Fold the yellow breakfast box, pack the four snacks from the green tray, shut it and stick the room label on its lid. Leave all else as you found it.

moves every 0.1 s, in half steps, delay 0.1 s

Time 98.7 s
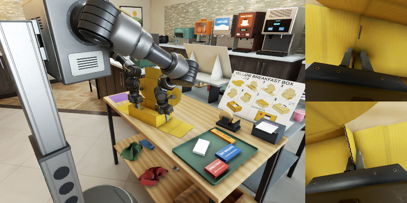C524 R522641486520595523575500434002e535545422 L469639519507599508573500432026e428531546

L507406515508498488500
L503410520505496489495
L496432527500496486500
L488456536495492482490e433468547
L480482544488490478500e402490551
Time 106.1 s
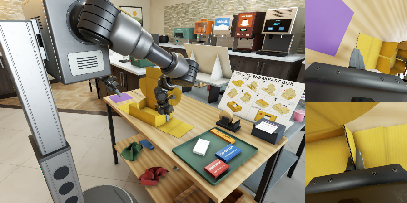C524 R522641486519595523576500435002e536545422 L435629560558582499566453441000e352525561

R497514500507498513500 L510542507500502500500
R497514500507498513500 L506536497500502500500
R499512501507498510500 L506530494
R499512501506498508500 L511522494
R499512501504498507500 L513516493
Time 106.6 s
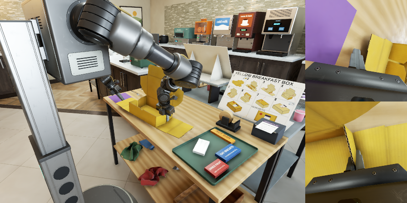C524 R522641486513595529576510435002e539545416 L438638561557582498565453440000e359532560

R500510503503498506500 L518508487
R500510503502498504500 L521504481
L521500481
R501508501 L519498485
L518484487e510490507
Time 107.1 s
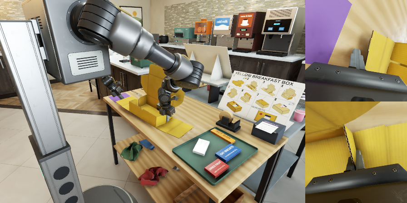C524 R522641486511595530575512435002e539545415 L442639557557582498565453440000e361534560

L518468487
L517456488501500501500
L521452484503500503500
R501508501497498497500 L525450480503500503500
R501508501494500494500 L529450475503500503500
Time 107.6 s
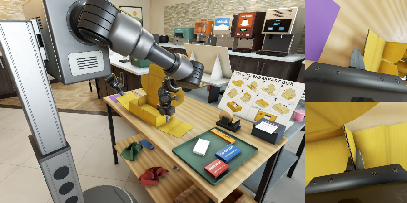C524 R522640486511595530576511436002e539545415 L447628553556583500566455439000e362528562

R503510503493500493500 L532450472504500504500
R503510503491500492500 L535452469504500504500
R503510503493498490500 L542454465506500506500
R502510504493498490500 L544458462509500508500
R501510501 L547464459513500512500e577484509
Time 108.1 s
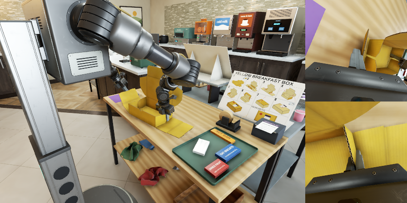C524 R522640486516596524576503435002e537545420 L454617546554584503567460438000e366524564

R501510501498500496500 L550470456516498515500e599486506
L553476453519498518500e629484498
L555480451523500522500
L554484452526500525500
L553490456526500525500
